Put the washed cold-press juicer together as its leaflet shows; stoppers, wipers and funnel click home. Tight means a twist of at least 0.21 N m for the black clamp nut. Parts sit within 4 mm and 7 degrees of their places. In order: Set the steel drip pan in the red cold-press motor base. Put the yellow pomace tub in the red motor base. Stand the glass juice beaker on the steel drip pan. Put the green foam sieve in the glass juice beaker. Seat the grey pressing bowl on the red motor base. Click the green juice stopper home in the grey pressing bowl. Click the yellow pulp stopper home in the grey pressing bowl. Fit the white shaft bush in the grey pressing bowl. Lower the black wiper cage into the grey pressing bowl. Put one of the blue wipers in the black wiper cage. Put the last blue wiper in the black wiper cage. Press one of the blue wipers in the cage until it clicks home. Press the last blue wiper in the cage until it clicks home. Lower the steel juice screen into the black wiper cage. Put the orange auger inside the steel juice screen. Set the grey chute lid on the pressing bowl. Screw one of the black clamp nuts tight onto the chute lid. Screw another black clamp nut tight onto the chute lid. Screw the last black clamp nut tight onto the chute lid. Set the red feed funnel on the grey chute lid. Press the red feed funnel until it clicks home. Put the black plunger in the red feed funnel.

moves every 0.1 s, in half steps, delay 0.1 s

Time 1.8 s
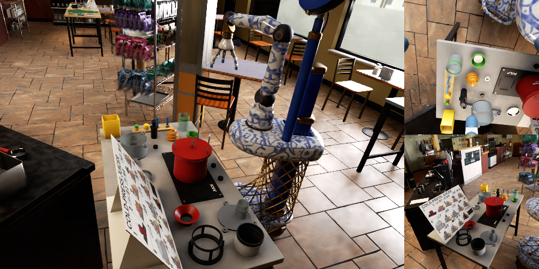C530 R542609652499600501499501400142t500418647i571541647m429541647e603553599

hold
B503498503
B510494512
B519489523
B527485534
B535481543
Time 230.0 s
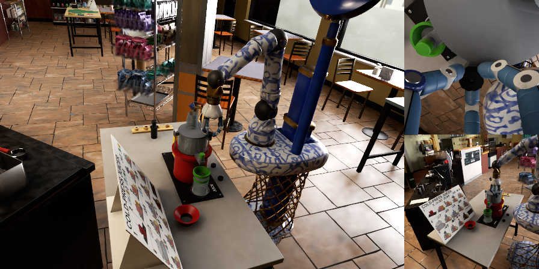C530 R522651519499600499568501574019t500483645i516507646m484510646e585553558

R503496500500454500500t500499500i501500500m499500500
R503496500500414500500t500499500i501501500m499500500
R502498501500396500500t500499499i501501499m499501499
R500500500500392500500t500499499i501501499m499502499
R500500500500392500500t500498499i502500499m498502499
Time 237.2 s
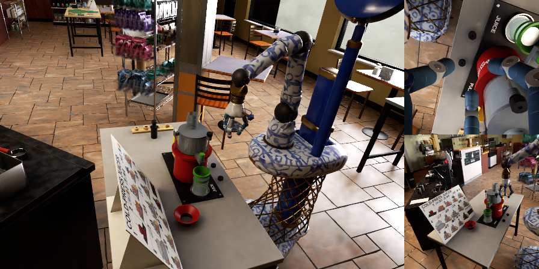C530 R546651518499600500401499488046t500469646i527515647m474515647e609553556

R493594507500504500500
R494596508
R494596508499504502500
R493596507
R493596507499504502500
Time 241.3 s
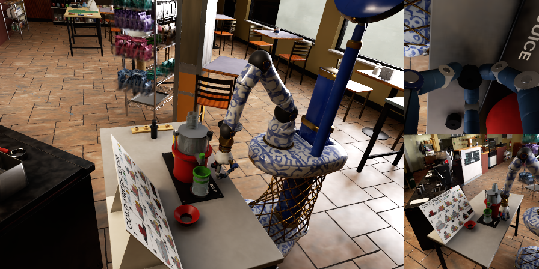C530 R542709521499600499400499495020t500480646i514509646m486508646e568572537

R500404500
R502402501
R500402500
R498402499
R499402502
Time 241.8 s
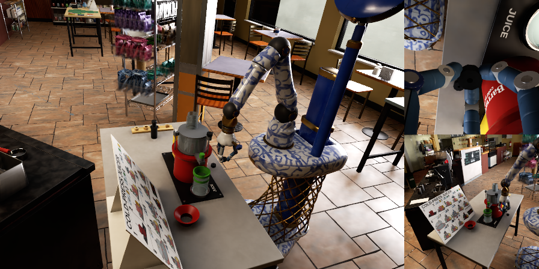C530 R542683521498600499400498495020t500480646i514509646m486508646e587559547

R499400502
R500400500
R498402499501498498500i477484484
R486402499501488498500
R466404500501472498500
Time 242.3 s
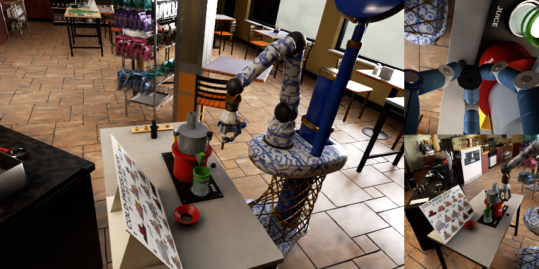C530 R542653522499600499400499491020t500480646i515509646m486508646e606553556

R453418500501454498500
R447438501500440500500
R447454501500434500500
R450466501502432501500
R453474500502432501500
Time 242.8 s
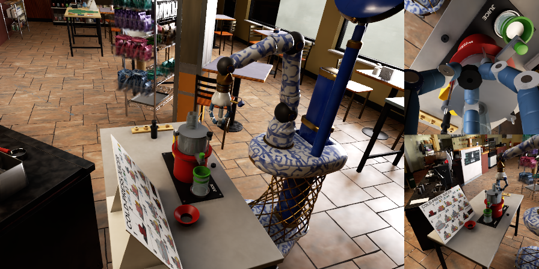C530 R530637522499600499416499446020t500480646i515509646m486508646e603554555

R457480501500432500500
R460484501500432500500
R463486500500434500500
R463488500499434502500
R463490500500432503500
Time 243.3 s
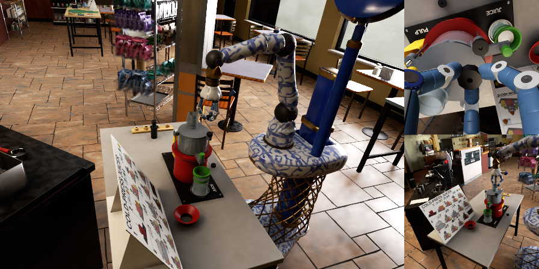C530 R519632522500600500465499406020t500480646i515509646m486508646e594556553

R463490500502432501500
R463492500500432500500
R463494500500432500500
R464496501500434500500t500521489i478484484m523484484
R463498500499434502500
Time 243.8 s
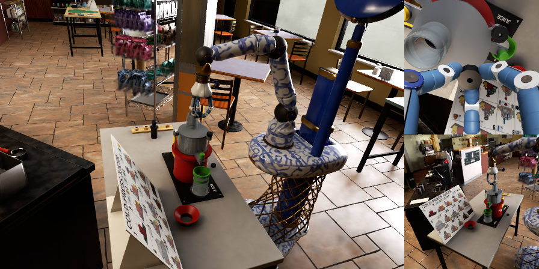C530 R508630522500600500529500404020t500480646i515509646m486508646e585559553

R462498502499432502500
R460500501500432500500
R457504501502432501500
R456510500499432502500
R453514500499432502500
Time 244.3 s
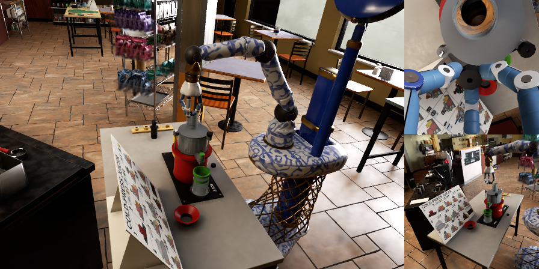C530 R496631522499600500585500447020t500480646i515508645m486508646e572566553

R450528501500436500500
R447548501502442501500
R457558501499456502500
R477554501499478502500
R492538501
